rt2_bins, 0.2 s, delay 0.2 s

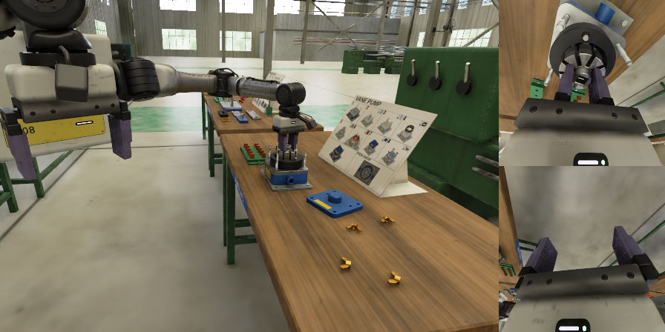R 519 -78 1131, 0 0 -100, 0 -100 0, 94. L 286 623 949, 0 1 -100, -31 -95 -1, 28. Camera 911 -175 1256, -66 66 -36, 70 72 2

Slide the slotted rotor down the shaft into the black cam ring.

0 128 128 128 128 128 128 0 128 128 124 128 128 128 255
